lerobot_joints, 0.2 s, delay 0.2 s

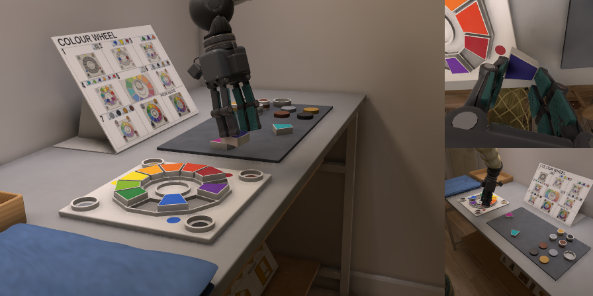R joints 134 31 34 113 -42 -61 60, 613 -154 101, -30 9 -95, -29 -96 0, 43. Torso joints 552. Camera 143 639 343, 52 -80 -30, -85 -53 -3
{"j1.pos": 133.7, "j2.pos": 31.4, "j3.pos": 34.3, "j4.pos": 113.0, "j5.pos": -41.5, "j6.pos": -61.1, "j7.pos": 59.9, "grip.pos": 38, "t1.pos": 552.1}

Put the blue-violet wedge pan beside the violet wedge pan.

{"j1.pos": 129.5, "j2.pos": 25.1, "j3.pos": 41.9, "j4.pos": 111.9, "j5.pos": -46.6, "j6.pos": -67.2, "j7.pos": 42.5, "grip.pos": 29, "t1.pos": 552.3}
